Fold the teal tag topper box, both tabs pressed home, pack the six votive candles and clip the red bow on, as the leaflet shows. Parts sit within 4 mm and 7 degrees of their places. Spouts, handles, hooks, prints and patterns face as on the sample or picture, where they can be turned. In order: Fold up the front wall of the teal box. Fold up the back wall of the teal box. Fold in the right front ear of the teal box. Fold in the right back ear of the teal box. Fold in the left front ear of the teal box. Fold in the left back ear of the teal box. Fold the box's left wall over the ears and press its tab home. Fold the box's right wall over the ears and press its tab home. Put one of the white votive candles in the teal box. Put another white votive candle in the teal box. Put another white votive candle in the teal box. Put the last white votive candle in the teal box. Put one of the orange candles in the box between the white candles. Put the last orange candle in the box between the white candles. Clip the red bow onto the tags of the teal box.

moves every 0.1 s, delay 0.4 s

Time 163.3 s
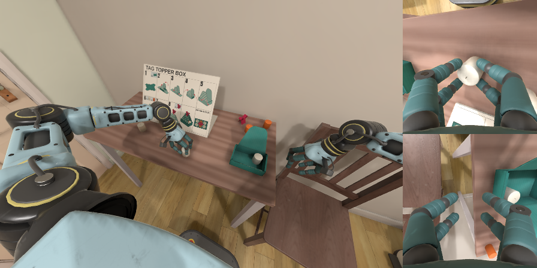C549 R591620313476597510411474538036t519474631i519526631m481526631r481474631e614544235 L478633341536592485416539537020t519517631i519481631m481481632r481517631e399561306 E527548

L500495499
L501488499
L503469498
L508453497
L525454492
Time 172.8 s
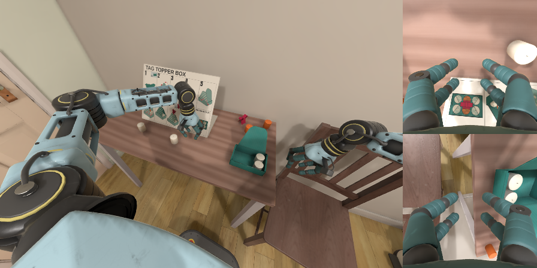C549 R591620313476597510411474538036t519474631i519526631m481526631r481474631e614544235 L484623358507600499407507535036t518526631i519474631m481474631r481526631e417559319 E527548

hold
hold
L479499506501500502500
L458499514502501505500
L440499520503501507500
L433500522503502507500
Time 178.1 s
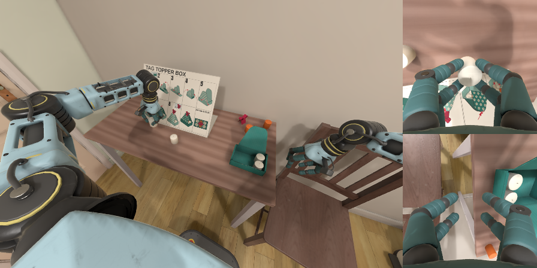C549 R591620313476597510411474538036t519474631i519526631m481526631r481474631e614544235 L438617375479597510411477539016t519516630i519483630m481484630r481515630e402556308 E527548

L570500475e541502523
L570500475e545502522
L569500475e547500520
L569500474
L569500474
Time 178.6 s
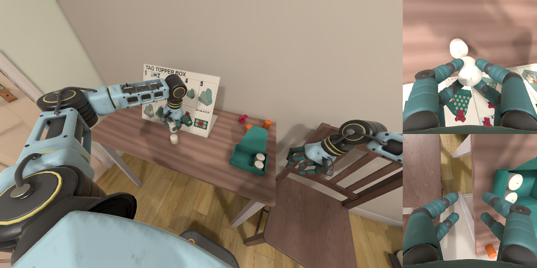C549 R591620313476597510411474538036t519474631i519526631m481526631r481474631e614544235 L466617365479597509411477539016t519516630i519483630m481484630r481515630e412557317 E527548

L569500475
L569500475
L569500475
L570500475
L569500474e566502495
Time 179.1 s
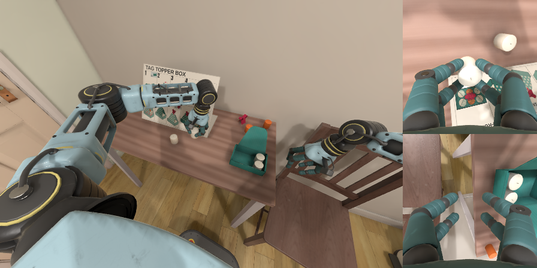C549 R591620313476597510411474538036t519474631i519526631m481526631r481474631e614543235 L493618356479597509411477539016t519516630i519483630m481484630r481515630e431557324 E527548

L569500474r501490496e568500490
Re499500502 L569500475
L569500475
L565499476
L547500482
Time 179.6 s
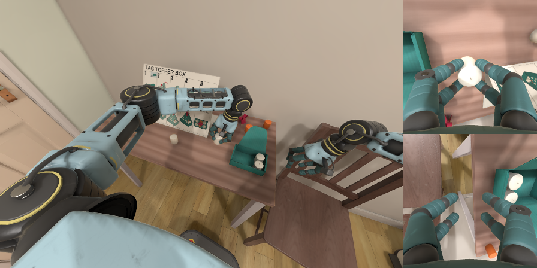C549 R591620313476597510411474538036t519474631i519526631m481526631r481474631e614543235 L521618347478597509411477539016t519516630i519483630m481484630r481515630e455559326 E527548

hold
hold
hold
hold
L499499499i501513495m501512495r501490496
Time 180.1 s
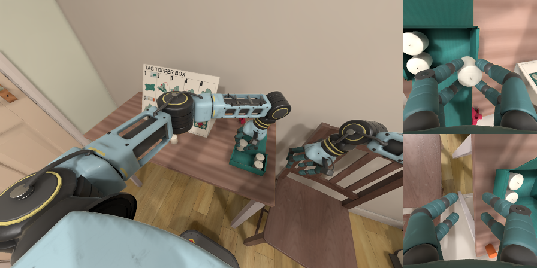C549 R591620313476597510411474538036t519474631i519526631m481526631r481474631e613543235 L545618338478597509411476539016t519516630i519483630m481484630r481515630e481559318 E527548

L499500499
L498505499
L496512499i501512495m501512495r501490496
L496519498
L497524499t499493498i501512496m501512495r501490496
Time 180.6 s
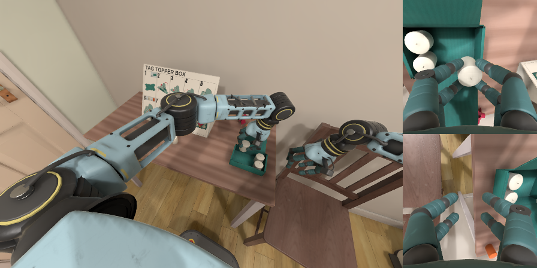C549 R591620313476597510411474538036t519474631i519526631m481526631r481474631e614543235 L547618338479597509411477539016t519516630i519483630m481484630r481515630e483559317 E527548

L498527499
L498528499
L499524499i501512496m501512496r501490497
L498518499i501512496m501512496r501490497
Li501511496m501512496r501490497
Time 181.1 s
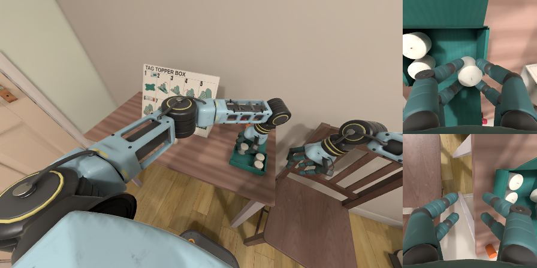C549 R591620313476597510411474538036t519474631i519526631m481526631r481474631e614543235 L546624338479597509411477539016t519516630i519484630m481484630r481515630e483562317 E527548

L498505499t500494498i501509497m501509497r501492497
Lt500498499i500503499m500503499r500497499
Lt500501500i500499500m500499500r500501500
Lt500503500i500497500m500497500r500503500
Lt500505500i500495500m500495500r500505500
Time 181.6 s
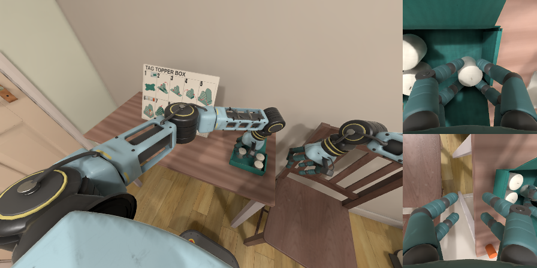C549 R591620313476597510411474538036t519474631i519526631m481526631r481474631e613543235 L546632338479597509411477539016t519516631i519484630m481484630r481515631e484566315 E527548

Lt500507500i500493500m500492500r500508500
Li500493500m500494500r500508500
Li500497500r500504500
L499498500t500501500
L499495500
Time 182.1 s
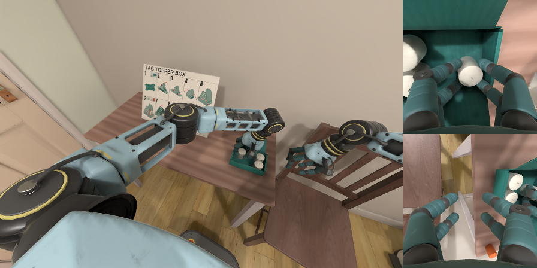C549 R591620313476597510411474538036t519474631i519526631m481526631r481474631e613543235 L546633338479597509411477539025t519521631i519480631m481480631r481520631e484566316 E527548

L499490500
L499487499
L498485499
L498480499
L495477500t500501500i500498500m500499500r500501500
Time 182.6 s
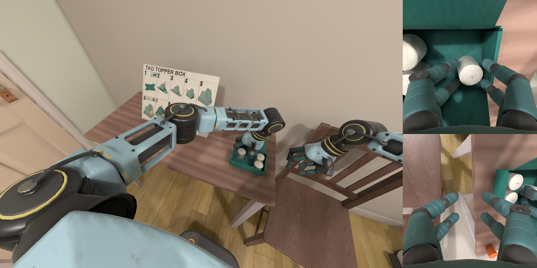C549 R591620313476597510411474538036t519474631i519526631m481526631r481474631e613543235 L546632338479597509411477539033t519525631i519475631m481475631r481525631e484566315 E527548

L478481505
L459488510e460492521
L443494515
L435497516
L432499517
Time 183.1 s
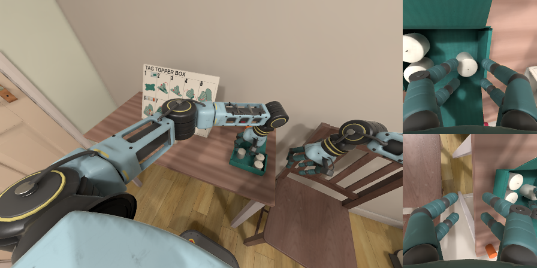C549 R591620313476597510411474538036t519474631i519526631m481526631r481474631e613543235 L546625338479597509411477540034t519525631i519475631m481475631r481525631e483564317 E527548

L432499516
L432499517
L432499516e439495502
L432499517e441493498
L433500517
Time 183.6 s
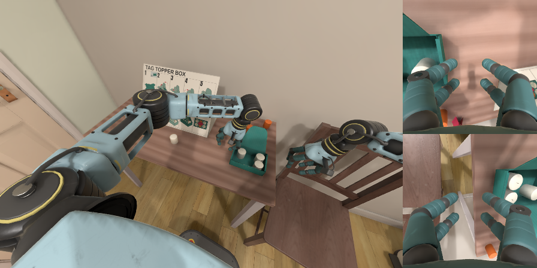C549 R591620313476597510411474538036t519474631i519526631m481526631r481474631e614543235 L524623344480597510411478540036t519526631i519474631m481475631r481526631e463561325 E527548

L433500517
L433499516
L433499516
L433499516
L434499516
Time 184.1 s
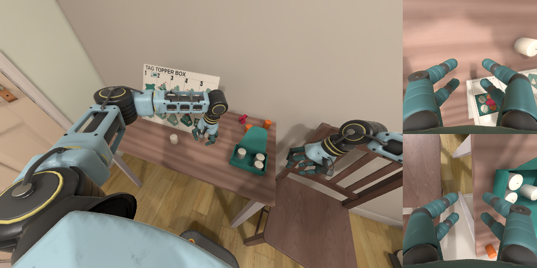C549 R591620313476597510411474538036t519474631i519526631m481526631r481474631e614543235 L498623350480597510411478540036t519526631i519474631m481475631r481526631e438560326 E527548

L437499516
L454499511
hold
hold
hold
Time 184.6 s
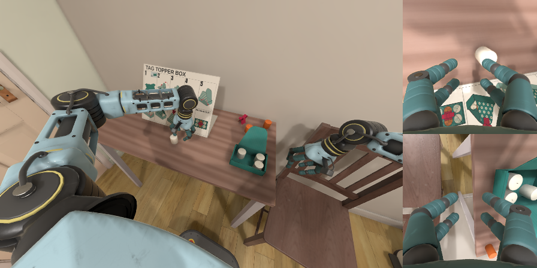C549 R591620313476597510411474538036t519474631i519526631m481526631r481474631e614543235 L472623357480597509411478540036t519526631i519474631m481475631r481526631e417558319 E527548

L499499499
hold
L499500499
L500507499
L500516500
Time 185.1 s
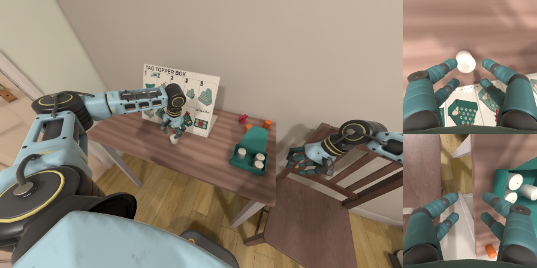C549 R591620313476597510411474538036t519474631i519526631m481526631r481474631e614543235 L463623360479597509411477540036t519526631i519474631m481475631r481526631e410558315 E527548

L500522500
L500524500
L500521499
L500516499t500495500i500505500m500505500r500494500e503500502
L499510499t500489500i500511500m500511500r500488500e503500502
L500505499t500489500i500511500
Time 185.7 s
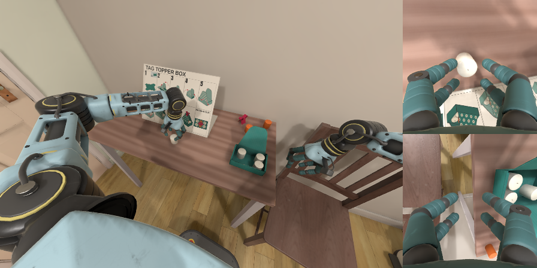C549 R591620313476597510411474538036t519474631i519526631m481526631r481474631e614543235 L463628360479597509411477539036t519526631i519474631m481475631r481526631e410559315 E527548

L500502499t500498500i500504500m500504500r500496499
Lt500497499i500506498m500507498r500493497
Lt500495497i500508496m500509496r500490495
Li500508497
Lr500491497
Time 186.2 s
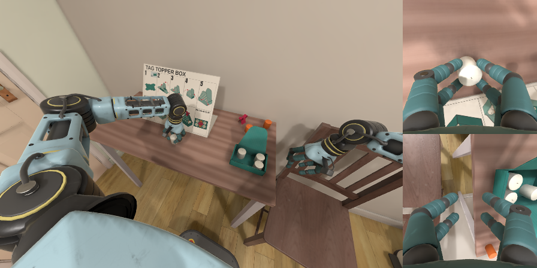C549 R591620313476597510411474538036t519474631i519526631m481526631r481474631e614543235 L463633360479597509411477539019t519517631i519482631m481482631r481517631e411560316 E527548

Lm500508497
L500495499
L500487499
L503468498t499498499i500505498m500506498r500495498
L509452495
L526454488
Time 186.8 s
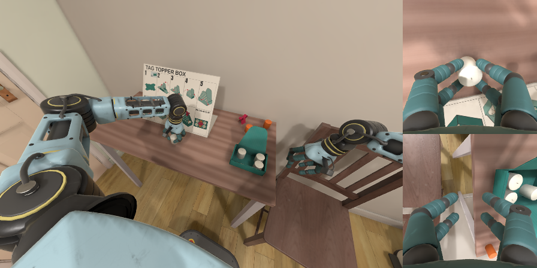C549 R591620313476597510411474538036t519474631i519526631m481526631r481474631e614543235 L463633360479597509411477539017t519516630i519483630m481483630r481516630e411560316 E527548

L545465480t500496499i500506498m500507498r500493498
L559481475t500495499i500507498m500508497r500491497
L567492472t500494499i500508498m500510497r500490497e549500523
L569497471i500509497e552500521
L570499470e558500519
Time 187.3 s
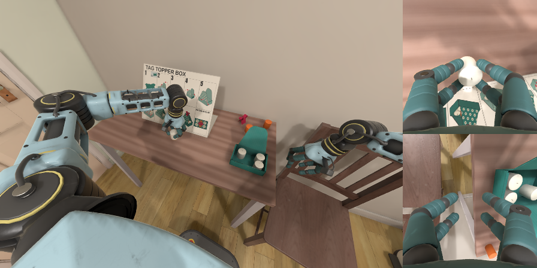C549 R591620313476597510411474538036t519474631i519526631m481526631r481474631e614543235 L466622359479597509411477539018t519517630i519483630m481483630r481516630e411557316 E527548

L570500469
L570501469
L570501470
L570501470
L570501470
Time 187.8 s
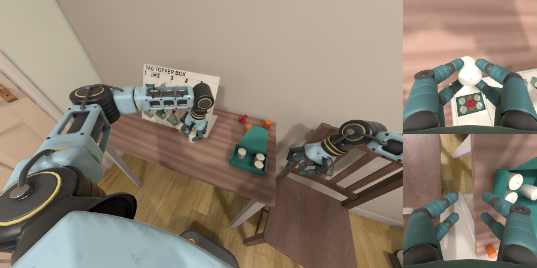C549 R591620313476597510411474538036t519474631i519526631m481526631r481474631e614543235 L491617349479597509411477539017t519516630i519483630m481483630r481516630e428557324 E527548

L570501469
L570500470e569502484
L566500471e567501479
L548500478e549500482
Le526500489
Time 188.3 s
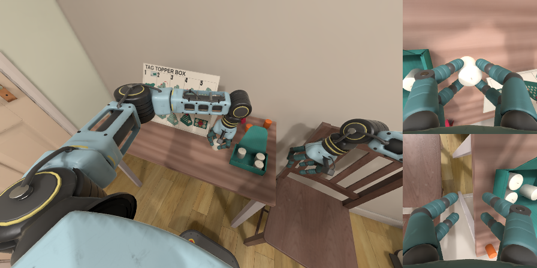C549 R591619313476597510411474538036t519474631i519526631m481526631r481474631e614543235 L518617338478597509411476539017t519516630i519483630m481484630r481516630e454558326 E527548

L510500495
hold
hold
hold
L499506501
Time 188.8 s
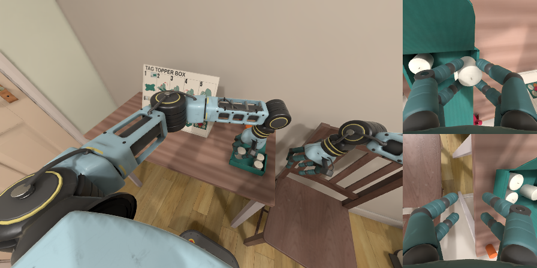C549 R591621313476597510411474538036t519474631i519526631m481526631r481474631e613543235 L541618328478597509411476539017t519516630i519483630m481484630r481516630e476560321 E527548

L499512501
L499520501
L499524501
L499527500
L499528500
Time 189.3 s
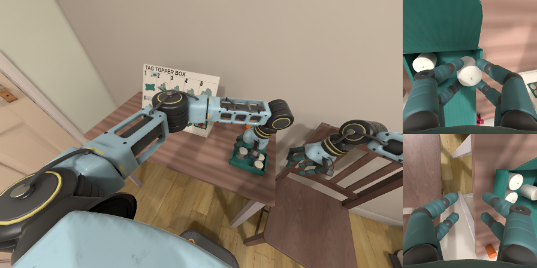C549 R591620313476597510411474538036t519474631i519526631m481526631r481474631e613543235 L542618328479597509411477539017t519516630i519483630m481484630r481516630e477560320 E527548

L499523499
L499518499
hold
L498505500t500497499i500507498m500508497r500494498
L498502500t500499499i500502499m500503499r500498499
